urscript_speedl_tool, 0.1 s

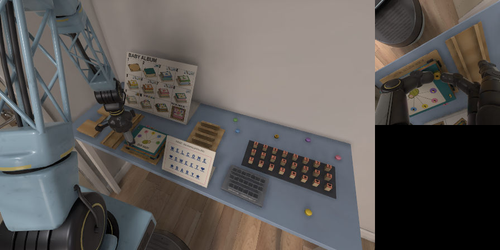R -309 692 573, -2 100 3, -55 -4 83, 12, tips 0 -19 157, 30 101 173, 0 16 159, -30 102 173. Base. Camera 1540, -3 73 68, 100 4 0

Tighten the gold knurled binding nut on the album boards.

speedl(in_tool([0.000, 0.000, 0.000, -0.01, -0.05, 1.71]), a=5)
rq_move(236)
set_thumb([0.000, -0.020, 0.009])
set_index([0.000, 0.009, -0.010])
set_middle([0.000, 0.021, 0.001])
set_ring([0.000, 0.027, -0.009])
set_base([0.000, 0.000, 0.00])
